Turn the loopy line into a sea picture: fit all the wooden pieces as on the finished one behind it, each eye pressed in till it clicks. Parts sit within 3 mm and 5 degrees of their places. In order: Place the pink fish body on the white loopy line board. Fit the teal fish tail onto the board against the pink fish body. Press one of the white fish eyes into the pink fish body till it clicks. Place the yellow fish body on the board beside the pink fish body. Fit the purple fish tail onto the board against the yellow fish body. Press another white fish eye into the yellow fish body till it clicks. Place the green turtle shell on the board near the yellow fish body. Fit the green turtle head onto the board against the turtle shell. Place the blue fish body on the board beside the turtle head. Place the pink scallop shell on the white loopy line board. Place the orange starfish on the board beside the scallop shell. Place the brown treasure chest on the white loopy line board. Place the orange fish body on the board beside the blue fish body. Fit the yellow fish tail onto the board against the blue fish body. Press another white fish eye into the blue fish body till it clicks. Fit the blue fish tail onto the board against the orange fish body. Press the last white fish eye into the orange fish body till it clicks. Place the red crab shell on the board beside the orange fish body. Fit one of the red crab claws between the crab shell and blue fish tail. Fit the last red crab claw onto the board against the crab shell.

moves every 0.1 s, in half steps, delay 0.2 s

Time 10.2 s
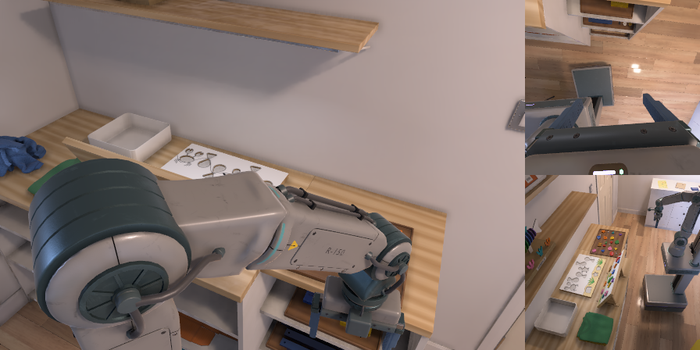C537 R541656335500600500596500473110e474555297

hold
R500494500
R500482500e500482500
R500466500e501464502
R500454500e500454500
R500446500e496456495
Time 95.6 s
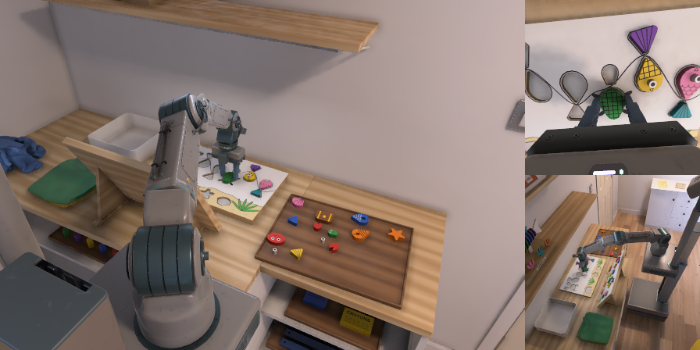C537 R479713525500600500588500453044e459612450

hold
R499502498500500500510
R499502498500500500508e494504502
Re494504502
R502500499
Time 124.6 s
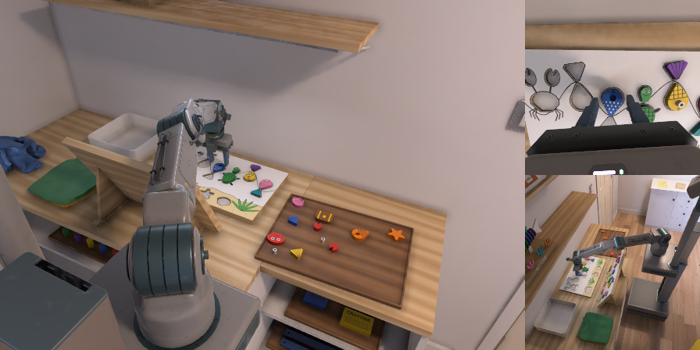C537 R469708542506599512592500461050e456622451

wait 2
R509498495500496500497
R521496487498492501500
R549492468498482501500
R575492450496472501500e519432494
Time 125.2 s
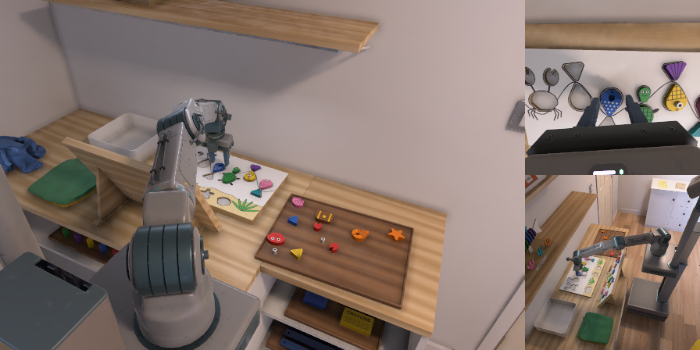C537 R471707540505599512593500463047e457620451

R594492438494464502500
R603498433494460502500
R606500430494460502500
R608500428494458500500
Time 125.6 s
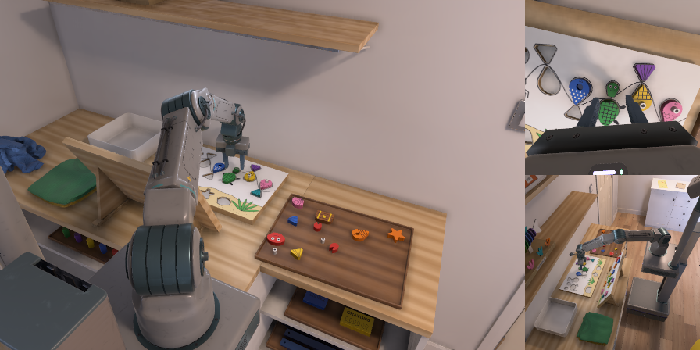C537 R489706528501599510599500487047e464606449

R606500428493458498500
R606500430491458498500
R606500430491460498500
R606500430493460498500
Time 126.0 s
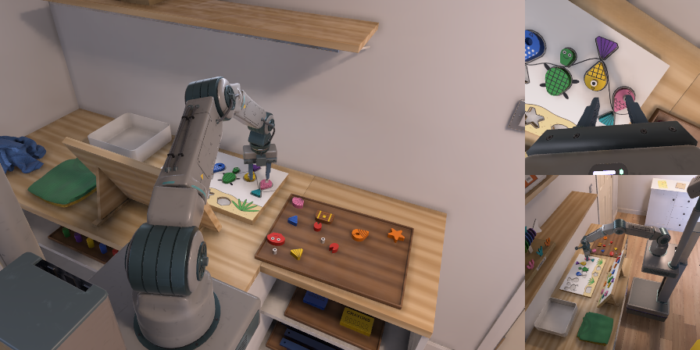C537 R511706513499600506598500518047e480597445

R597502435495462497500e561486480
R585504443496466499500e551492481
R566508455496474499500
R548508467498480499500
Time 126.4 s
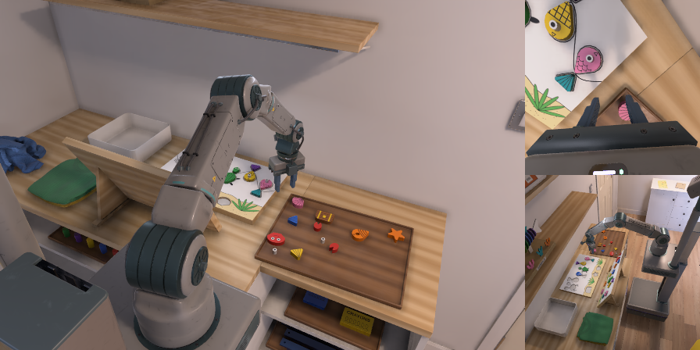C537 R533707498499600501589500546047e493594441

R528508481498488499500
R514504492
hold
hold
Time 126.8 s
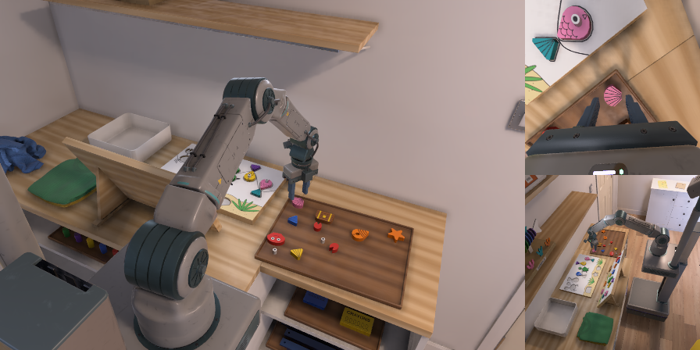C537 R538708494500600500585500553047e498595439

hold
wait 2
R499512498
R501522496
R501528498
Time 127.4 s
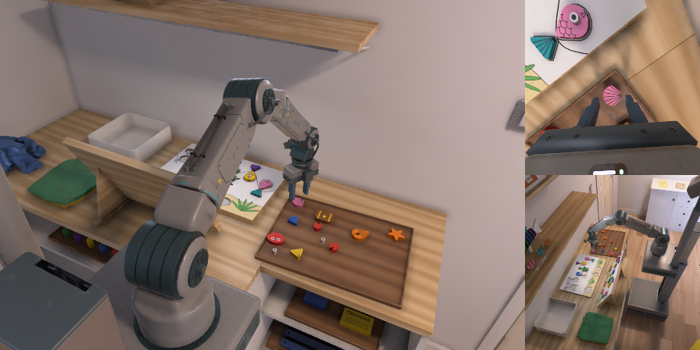C537 R538710494500600500585500553047e498595439

R499524498500502500500
R499518498
R500512500
hold
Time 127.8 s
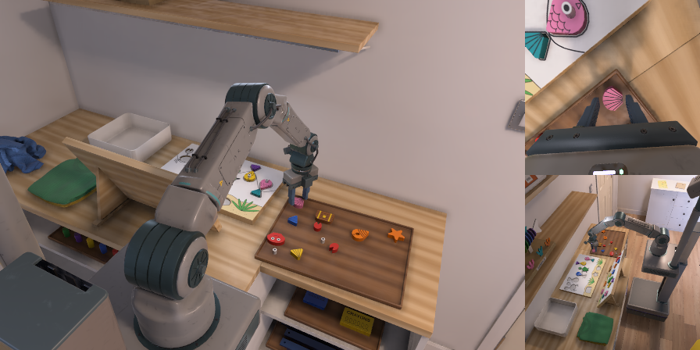C537 R538714494500600500586501552047e499599440

hold
R500500500
hold
R500500500500500500460
R500500500500500500460
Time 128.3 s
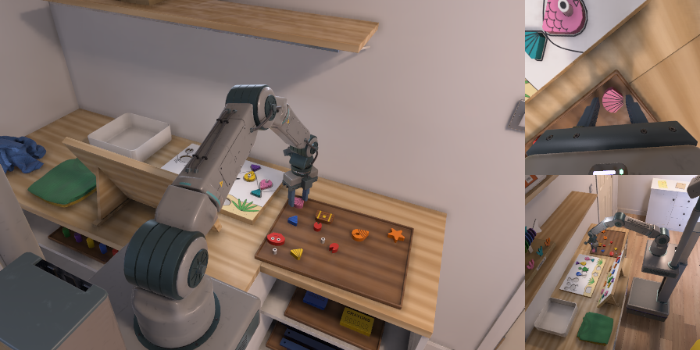C537 R538715494500600500586500552047e499599440

R500500500500500500460
R500500500500500500490
R500498500500500500490
R500494500500500500490
R500486500
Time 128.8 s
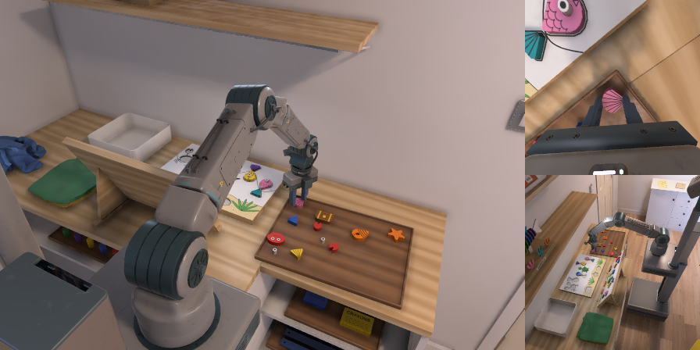C537 R538715494500600500586500552036e499599440

R498470499500504500500
R491454498500512500500
R477450499500530500500
R462456499500546500500
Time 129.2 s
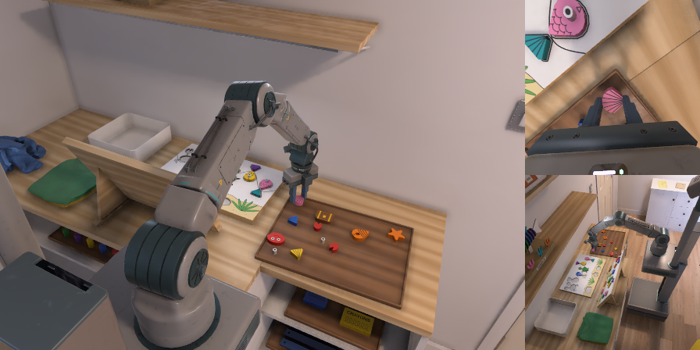C537 R537708494500600500589500546036e498595439

R452472500500558500500
R448486499500564500500
R448494499500566500500
R448498499500568500500e440492510
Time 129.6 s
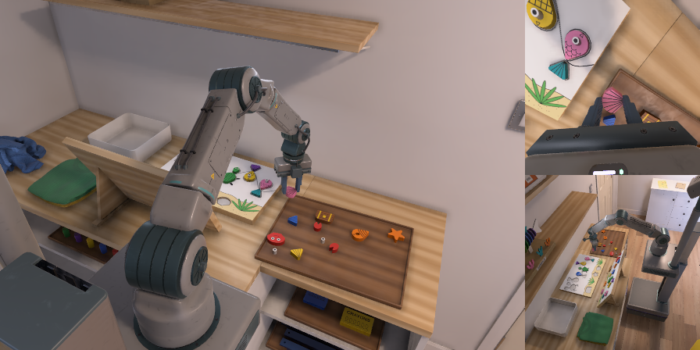C537 R528703494500600500599500511036e488588439

R448500499500568500500e440496510
R448500499500566500500e444496507
R448498499500566500500e445496504
R448500499502568499500e444496502
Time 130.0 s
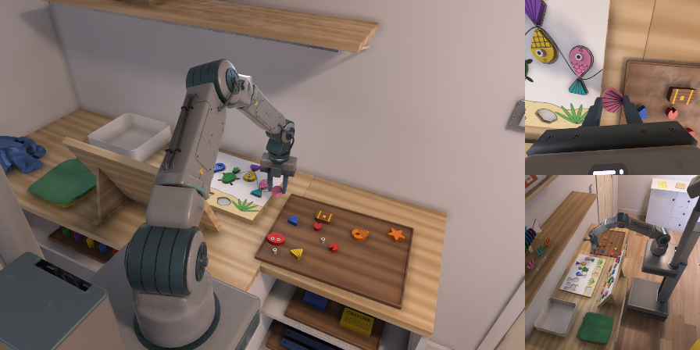C537 R517703493500600500593500462036e476587441

R448500499502568499500e444498502
R448500499501566502500e446500500
R447500497501566502500
R447500497500568500500
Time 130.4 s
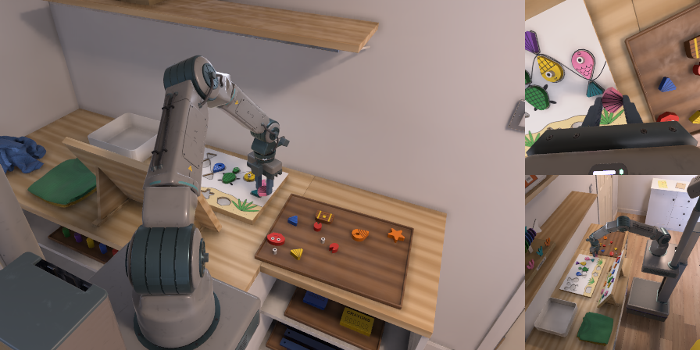C537 R505703493500600500558500419036e464586442

R447498497500568500500
R448500499500566500500
R448500499500566500500
R448500499501568502500
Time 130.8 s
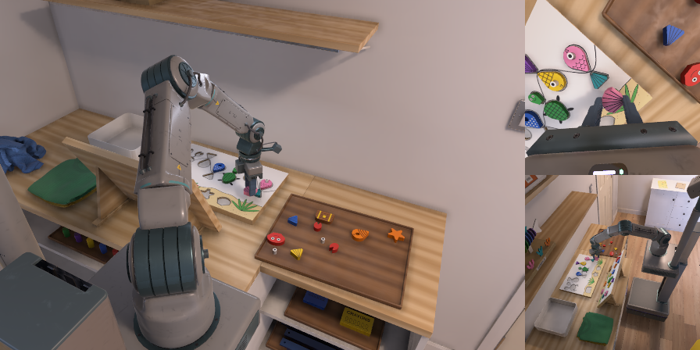C537 R495703493500600500519500402036e453587441

R448500499502568501500
R449500497500566500500e441512491
R451502498500562500500
R454506499500556500500
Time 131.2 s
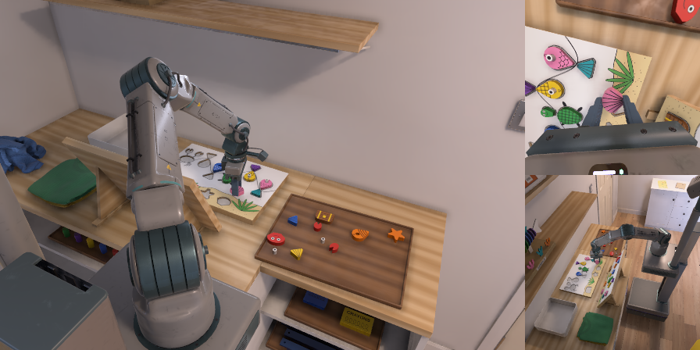C537 R483703492500600500464500407036e441588440

R465510500500546500500
R474514497500534500500
R485514498501520502500
R494510500500510500500
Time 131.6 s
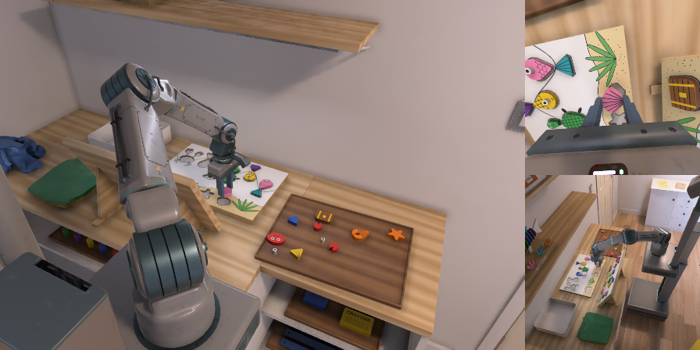C537 R476705492500600500438500422036e433591439

R498504501500504500500
hold
hold
hold
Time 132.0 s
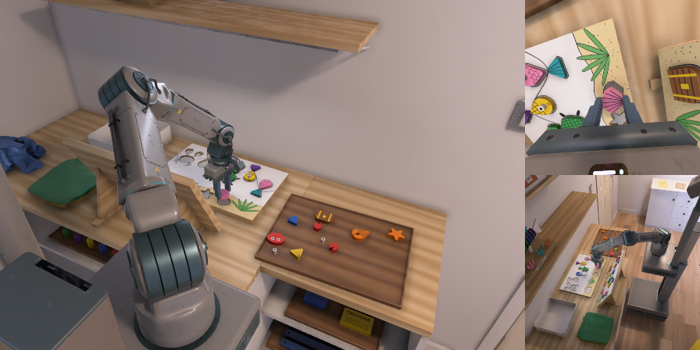C537 R475706492500600500436500423036e433592439

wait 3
R503512495500502500500
R502524493500504500500
R503526495500504500500
R501520498
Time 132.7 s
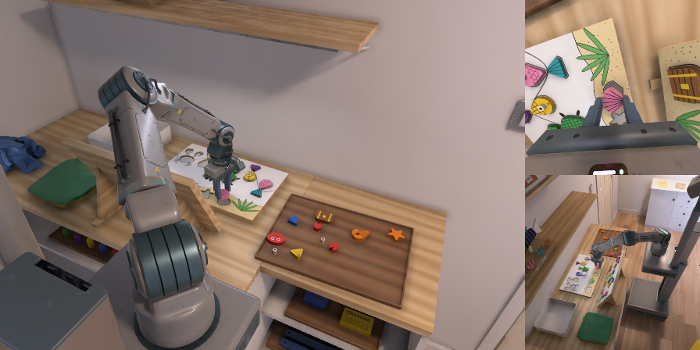C537 R475708492500600500435500424036e433593439

R499516498
R500514500
R500512500
R501514498
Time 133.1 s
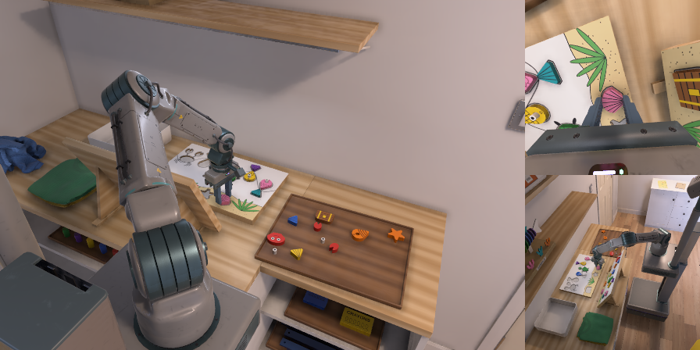C537 R475711492500600500434500425036e434595440

hold
hold
R501506498500502500519
hold
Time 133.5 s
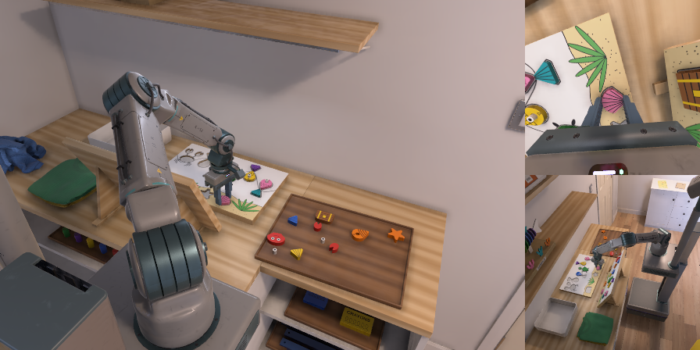C537 R475713492500600500434500425036e434596441

hold
hold
R500496500
R500492500
R502482499
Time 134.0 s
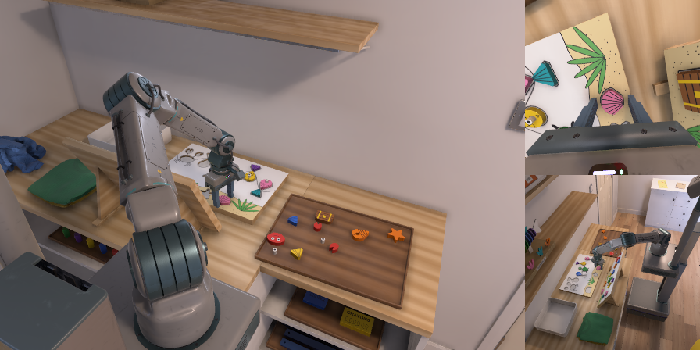C537 R476713491500600500433500425055e434596441

R506470498e493486492
R524464495500498500500
R552468486500494500500
R587480478499492498500
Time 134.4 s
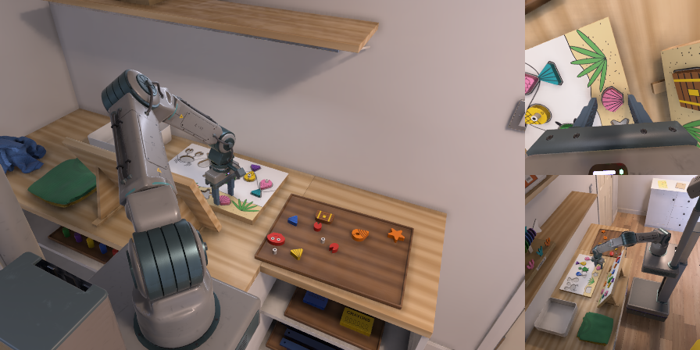C537 R477708491500600500434500425055e434593439

R617492471498492499500
R628498468498490499500
R630500467499490498500e580502517
R629500465499490498500e580508516
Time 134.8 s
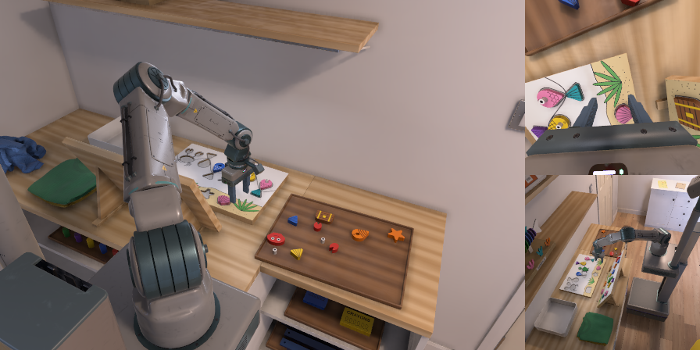C537 R499705485501600499439500421055e448590442

R629500465498490499500
R632500466498490499500
R632500466499490496500
R629500465499490496500
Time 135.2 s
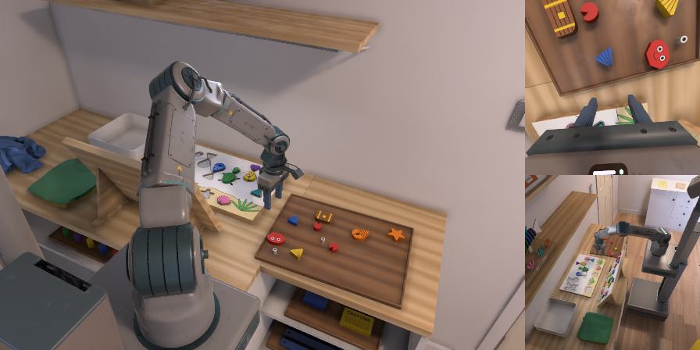C537 R523705479501600498444499417055e466592444

R629500465499490498500e589526498
R630500467499490498500
R630500467499490498500
R629498465499490498500
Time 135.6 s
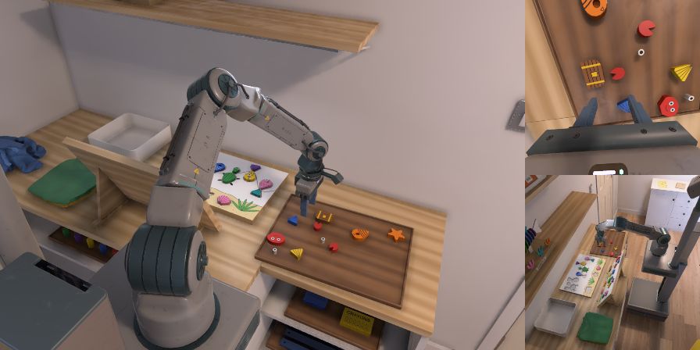C537 R554705470503600498451500413055e486597444

R629500465499490498500
R628500468499488498500
R628500468499488496500e593552468
R622502467499490496500e589556463
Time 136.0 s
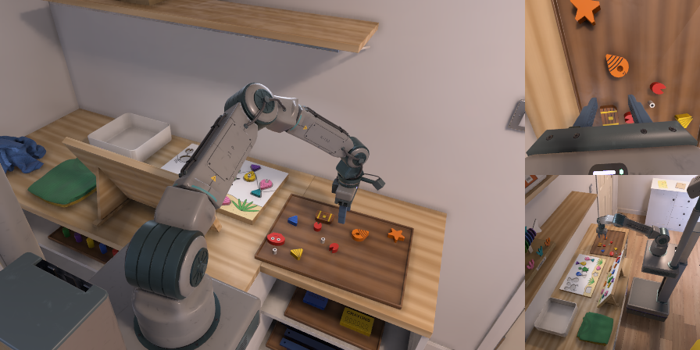C537 R578705464504600498457500410055e507604438

R610508471499492498500e587560455
R593512476499492498500e580558453
R569516481e559552459
R543516489502496499500e539538469
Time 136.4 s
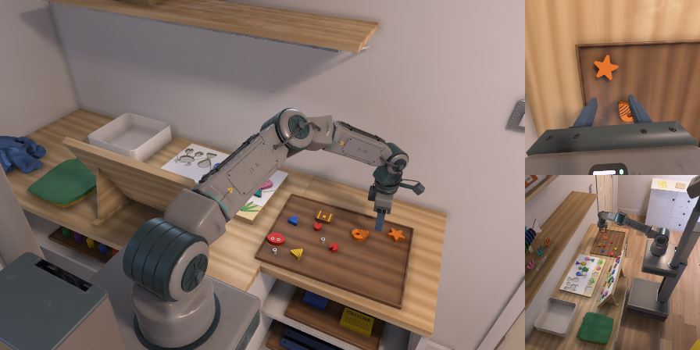C537 R606706456506600497464499407055e525617429

R524510495e522526483
R510504499e510512493
hold
R501500502499500498500
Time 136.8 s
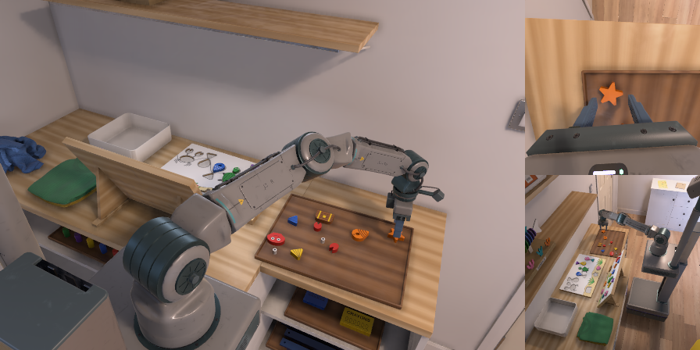C537 R612709455506600498466500406055e531623424

hold
hold
hold
R500510500
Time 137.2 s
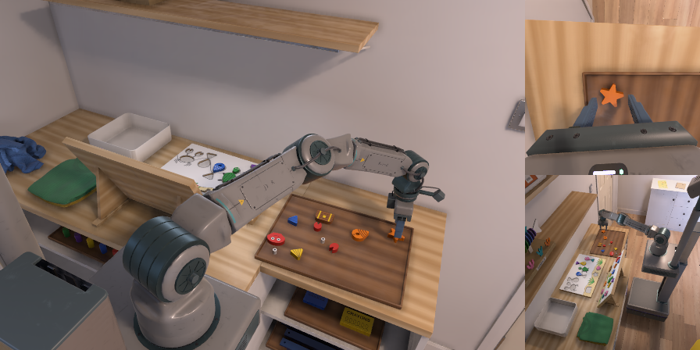C537 R612709455507600497466500406055e531623424

R501520498
R501528498
R502526499
R500520500
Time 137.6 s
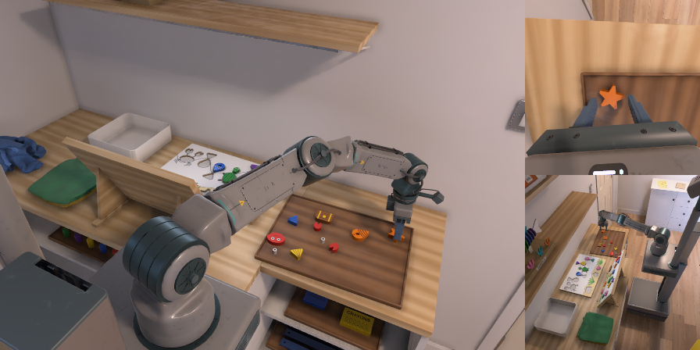C537 R612713455507600497466500406055e532626424

R500512500
R500506500
hold
hold
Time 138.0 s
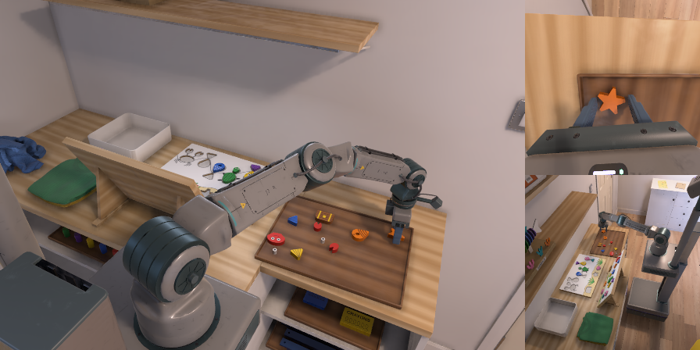C537 R613715455507600497466500406055e532628423

hold
R500500500500500500460
R500500500500500500460
R499500498500500500460
R500500500500500500490
